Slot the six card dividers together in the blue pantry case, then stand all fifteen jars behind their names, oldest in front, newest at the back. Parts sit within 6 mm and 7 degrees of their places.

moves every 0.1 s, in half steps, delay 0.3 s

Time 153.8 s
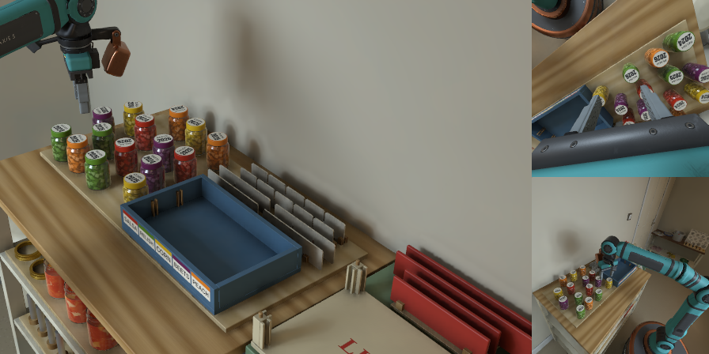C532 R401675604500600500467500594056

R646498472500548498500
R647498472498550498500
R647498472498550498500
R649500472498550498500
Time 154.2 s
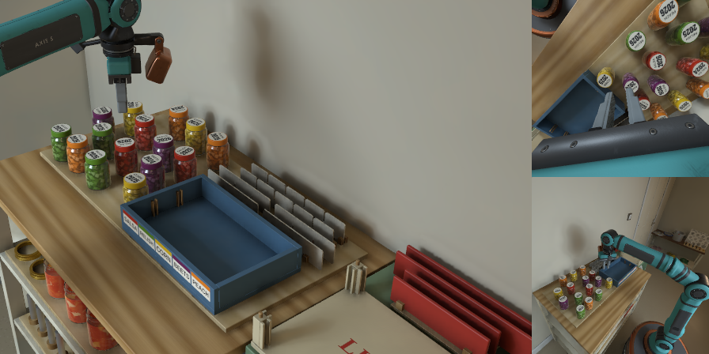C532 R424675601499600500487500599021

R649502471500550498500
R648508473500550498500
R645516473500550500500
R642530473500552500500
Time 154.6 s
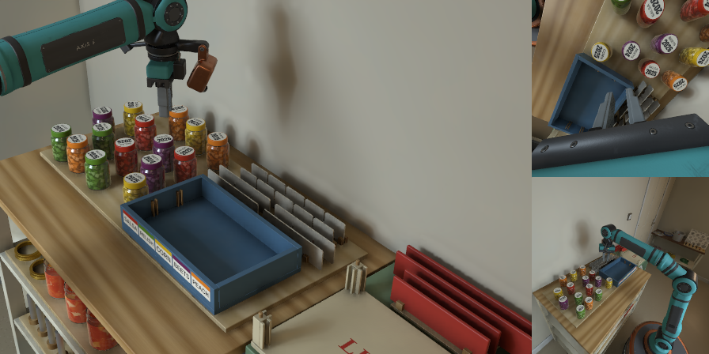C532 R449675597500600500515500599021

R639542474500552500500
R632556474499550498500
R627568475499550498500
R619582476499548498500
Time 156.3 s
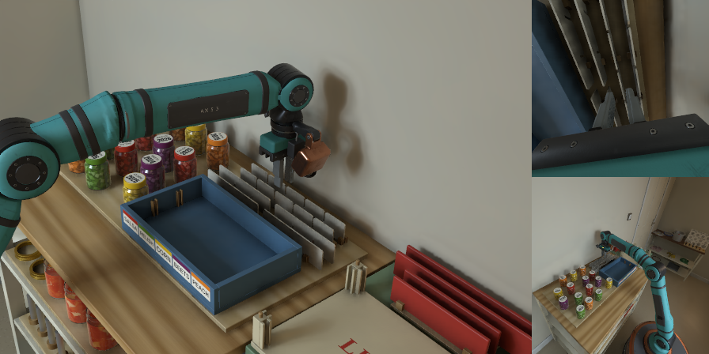C532 R511712586500600500578500562021

R502564497
R500554497
R498540499
R498522499
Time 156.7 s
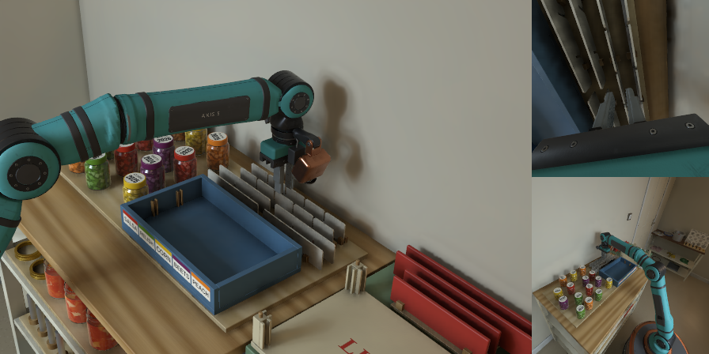C532 R511717586500600500578500562021

hold
hold
R498498499500500500480
hold
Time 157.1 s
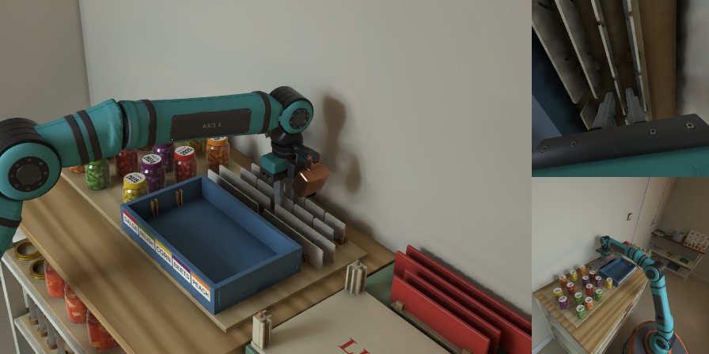C532 R512725586500600500579500562021

hold
hold
hold
hold
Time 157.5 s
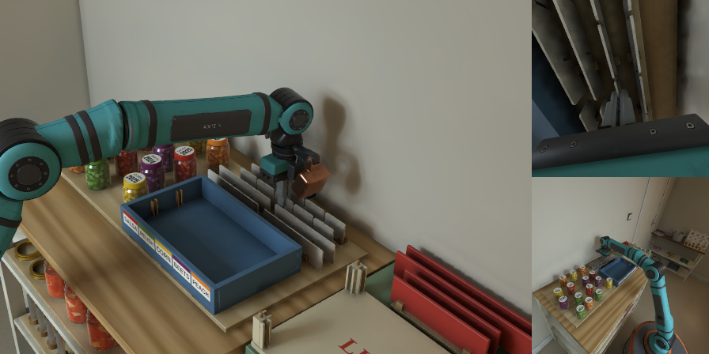C532 R512726586500600500579500562002

R498476499
R498454496
R490422490
R478404480
R451408462
R427428440
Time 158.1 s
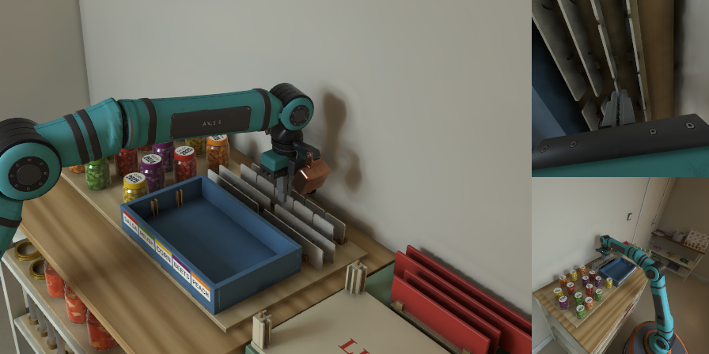C532 R512722586500600500579500562002

R410454427
R401472419
R397486417
R396492416
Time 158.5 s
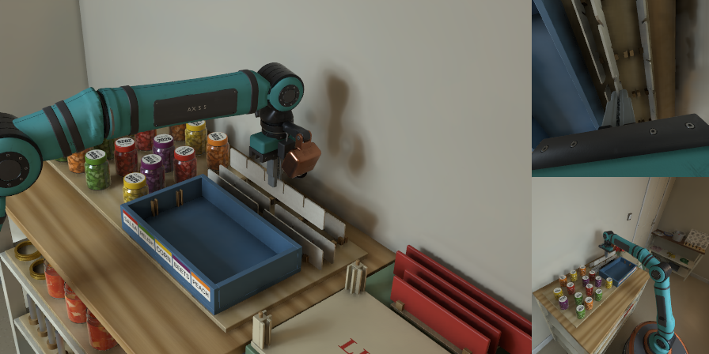C532 R504708580500600500579500562002

R396496416
R396496416
R396496416
R399496418
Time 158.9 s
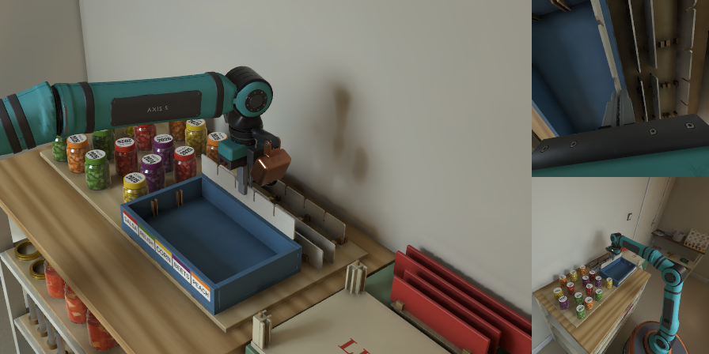C532 R487706566500600500579500562002

R412498428
R430498443
R457498464
R478498483
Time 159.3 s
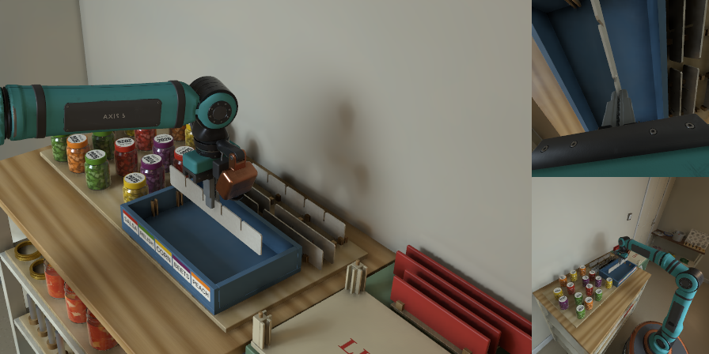C532 R471706553500600500579500562002

hold
hold
hold
hold
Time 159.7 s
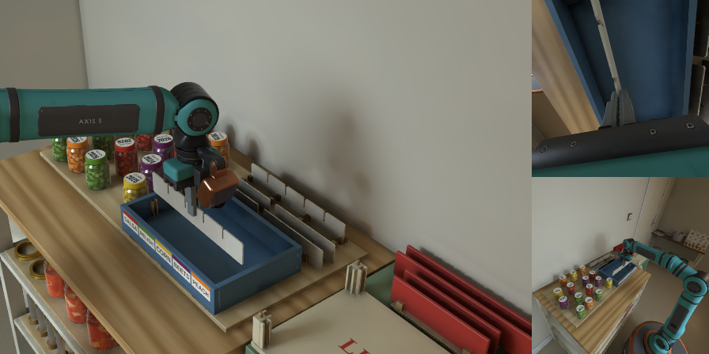C532 R464706547500600500579500562002

hold
R497498500
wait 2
R498508499
R498518499
R498528499
R497534500
R497542500
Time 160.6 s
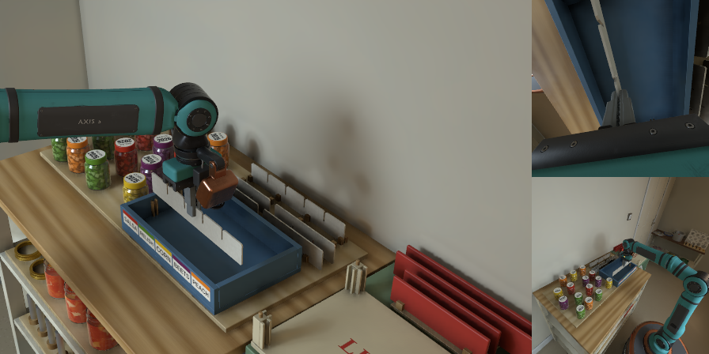C532 R464707547500600500579500562002

R498548499
R498552499
R498550499
R498540499
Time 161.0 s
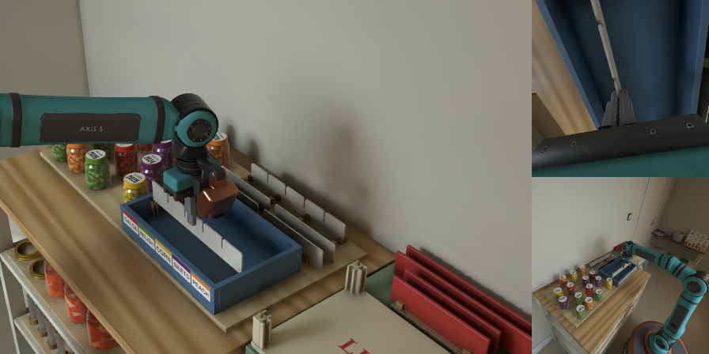C532 R464713547500600500579500562002

R498528499
hold
hold
hold
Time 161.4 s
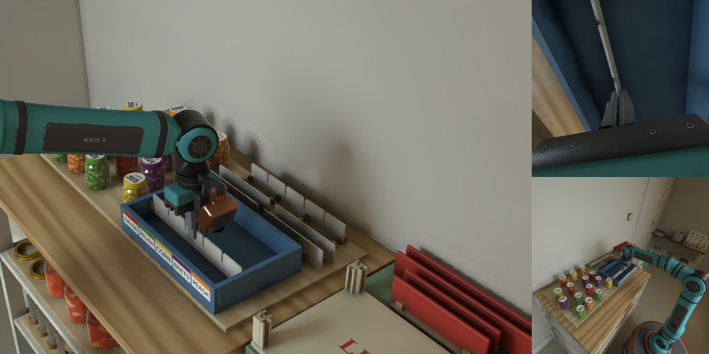C532 R464721547500600500579500562002

hold
R497498500500498500518
hold
hold
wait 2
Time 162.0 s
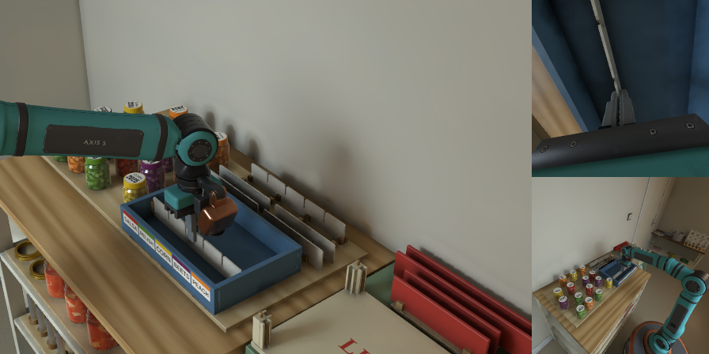C532 R464723547500600500578500562002

hold
R498498499
hold
hold
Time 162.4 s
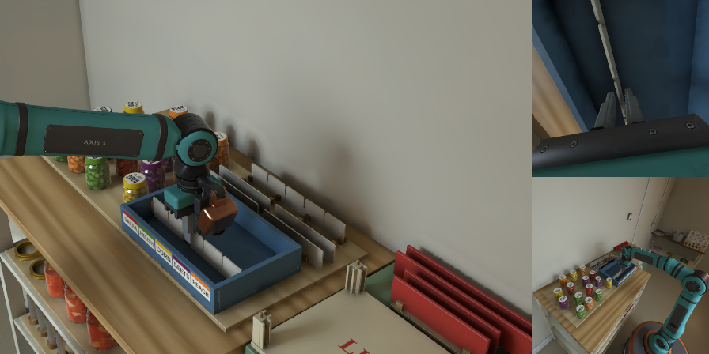C532 R464723547500600500578500562020

hold
R498478499
R500454500
R508420506
R519402515
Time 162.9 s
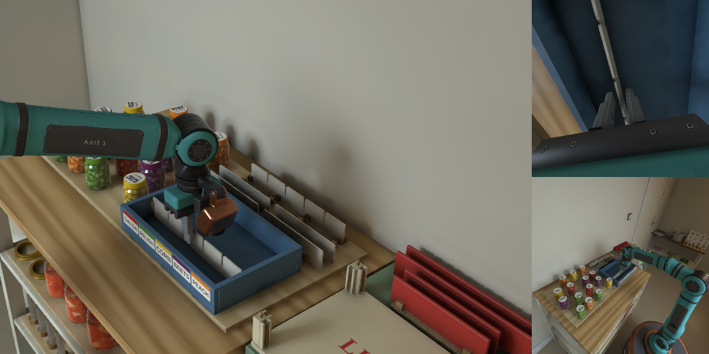C532 R464723547500600500578500562020

R544410535
R567432557
R588462573
R598482579
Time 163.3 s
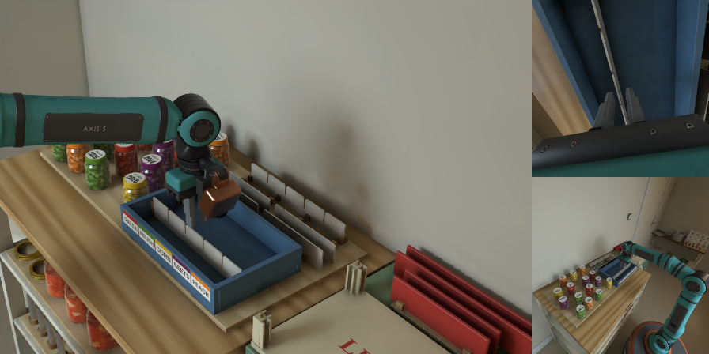C532 R466711549500600500578500562020

R601494581
R602498584
R602500584
R602502584
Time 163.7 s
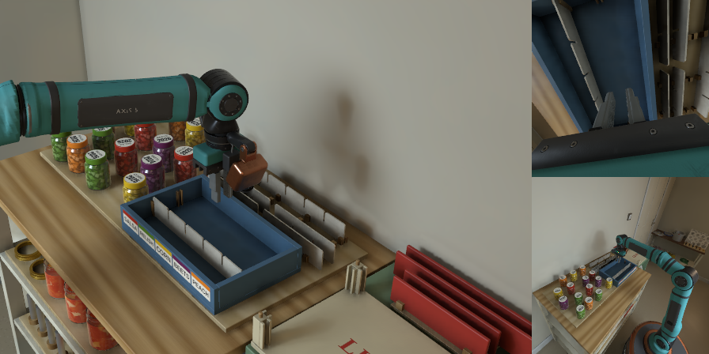C532 R480704560500600500578500562020

R601508581
R600516580
R597530580
R591542575
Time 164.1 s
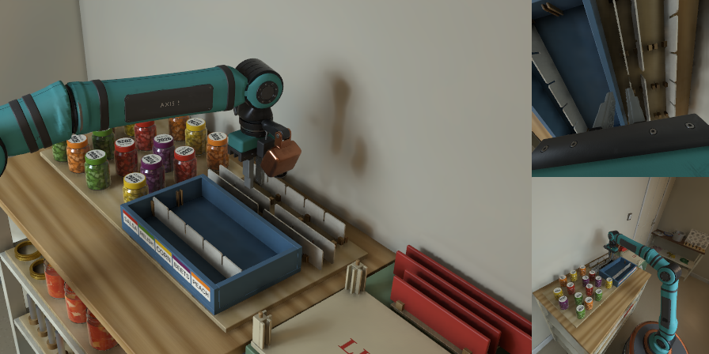C532 R496704574500600500578500563020

R575546563
R556542545
R534528525
hold
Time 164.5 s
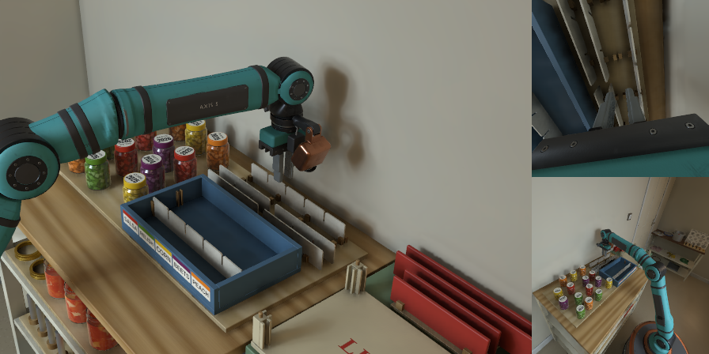C532 R512709587500600500578501563020

hold
R500498500
hold
R498498499500502500500
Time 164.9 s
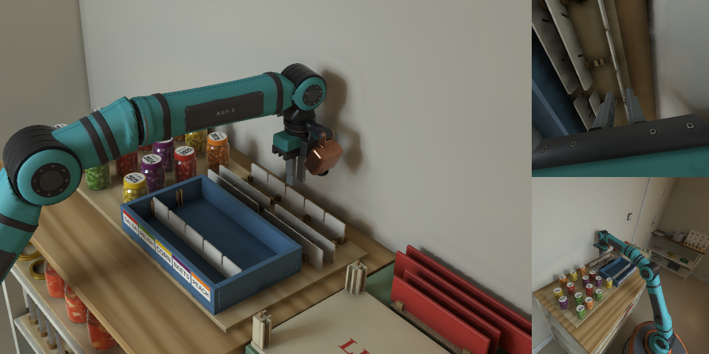C532 R518714591500600500578500563020

R498498499
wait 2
R498514499
R500532497
R500548497
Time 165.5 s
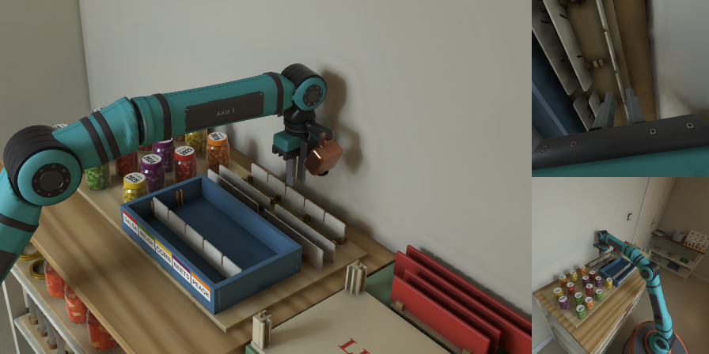C532 R518714592500600500579500562020

R500552497
R498546499
R498534499
hold
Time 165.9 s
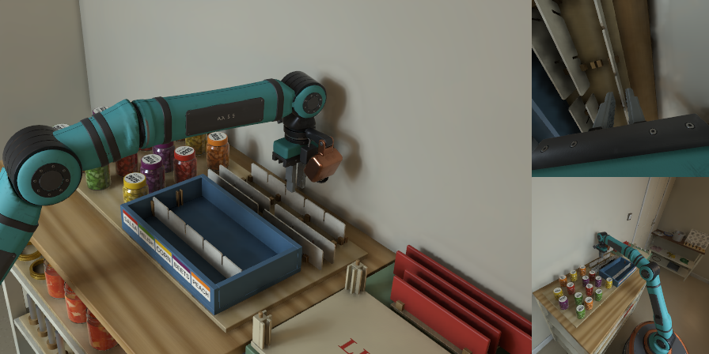C532 R518720591500600500579500562020

hold
hold
R498498499500500500480
hold
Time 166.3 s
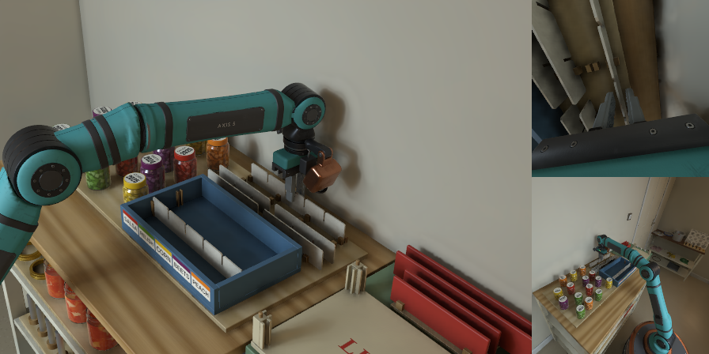C532 R518725592500600500579500562020

hold
hold
hold
hold
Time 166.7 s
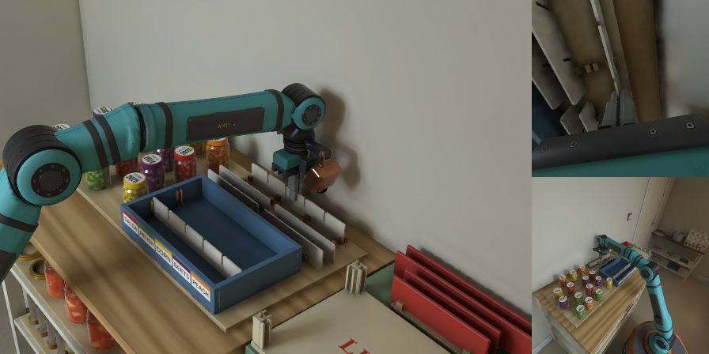C532 R518725592500600500579500562002

R498478499
R495454496
R484424485
R467408471
R442414451
R420432434
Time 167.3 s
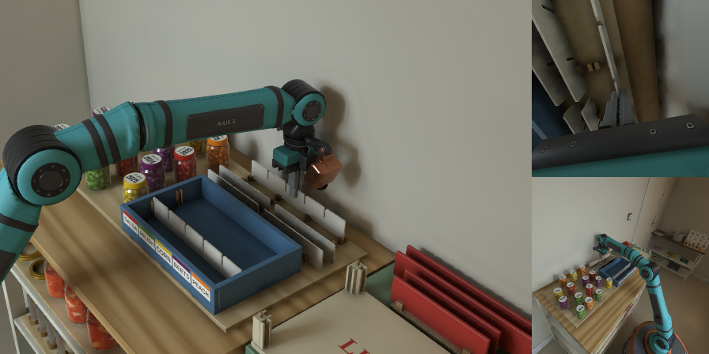C532 R518722592500600500579500562002

R405454423
R397468417
R396480416
R394488415
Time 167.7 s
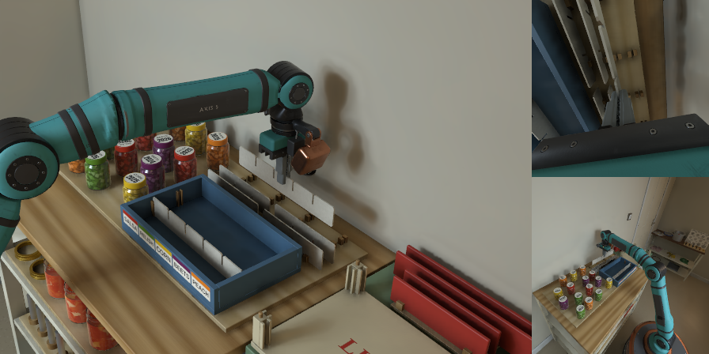C532 R509709584500600500579500562002

R394492414
R396494416
R410496427
R429498442
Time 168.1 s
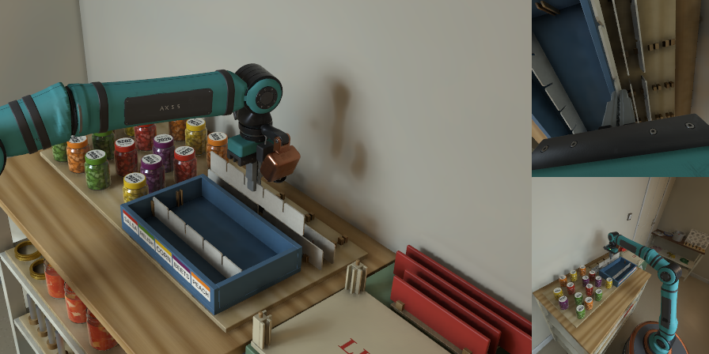C532 R492707570500600500579500562002

R457498464
hold
hold
hold
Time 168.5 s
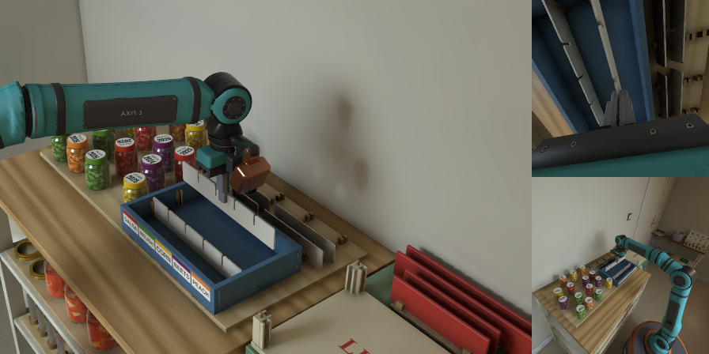C532 R478706559500600500579500562002

hold
R496506499
R496518499
R497528498
R498534499
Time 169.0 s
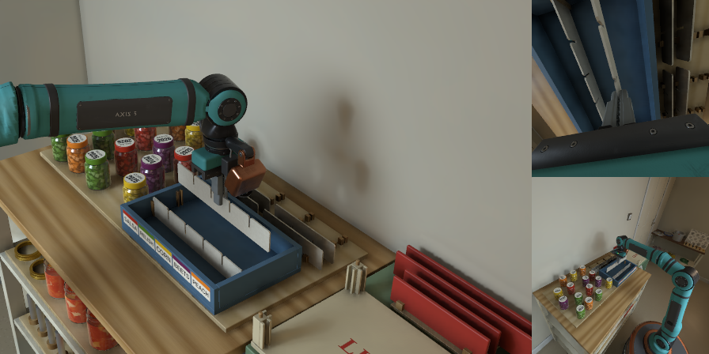C532 R477706558500600500579500562002

R498542499
R498548499
R498552499
R498550499
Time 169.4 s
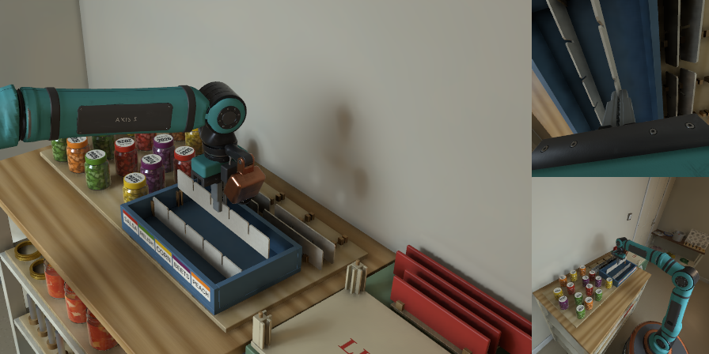C532 R477711558500600500579500562002

R498540499
R498528499
R498514499
hold
